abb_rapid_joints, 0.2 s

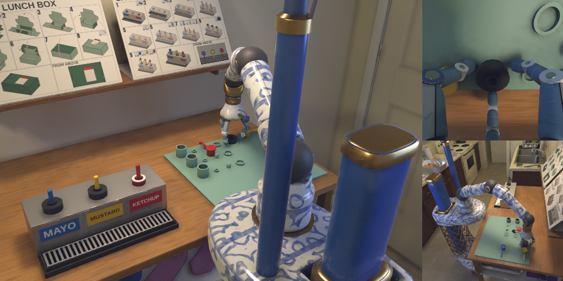R joints 18 59 -11 65 11 58 -88, 610 -231 28, 0 1 -100, 52 86 1, 62, tips 0 -38 146, 34 19 146, -34 20 146. Torso joints 578. Base. Camera -550 630 790, 73 -49 -47, -54 -84 2
MoveAbsJ [17.5,58.7,-10.6,64.6,11.4,57.7,-88.2], vmax, fine, tool0;
g_MoveTo 61.7;
Set_thumb [0.0,-38.4,146.4];
Set_index [34.0,19.4,146.2];
Set_middle [-33.7,19.6,146.1];
Set_torso [577.6];
Set_base [0.0,0.0,0.0];

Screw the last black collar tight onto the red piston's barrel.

g_MoveTo 53.6;
Set_thumb [0.0,-33.6,146.4];
Set_index [30.1,17.4,146.2];
Set_middle [-29.8,17.2,146.1];
Set_base [0.0,0.1,0.0];
